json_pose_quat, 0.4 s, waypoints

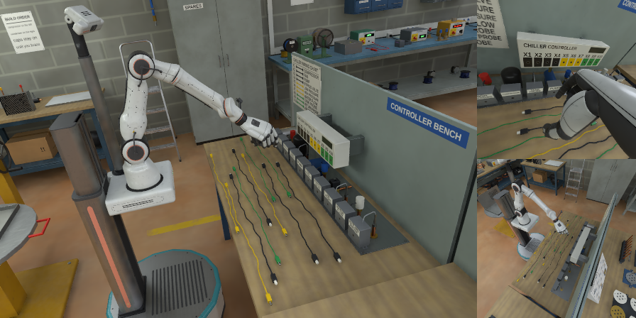R 669 69 189, 21 32 -93, 83 -56 -1, 52, tips 21 15 177, 22 116 178, 9 62 105, -14 57 94, -30 56 85. Base. Camera 282 -1368 912, 15 87 -47, 97 -22 -11
{"arm": {"position": [0.669, 0.069, 0.189], "rotation": [0.092, -0.866, -0.462, -0.168], "gripper": 0.052, "thumb": [0.021, 0.015, 0.177], "index": [0.022, 0.116, 0.178], "middle": [0.009, 0.062, 0.105], "ring": [-0.014, 0.057, 0.094], "little": [-0.030, 0.056, 0.085]}, "base": [0.000, 0.000, 0.000]}

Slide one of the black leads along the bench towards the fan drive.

{"arm": {"position": [0.693, 0.083, 0.145], "rotation": [0.077, -0.867, -0.462, -0.171], "gripper": 0.030, "thumb": [0.023, 0.029, 0.159], "index": [0.023, 0.096, 0.157], "middle": [0.009, 0.061, 0.106], "ring": [-0.014, 0.057, 0.093]}, "base": [0.001, 0.000, 0.000]}
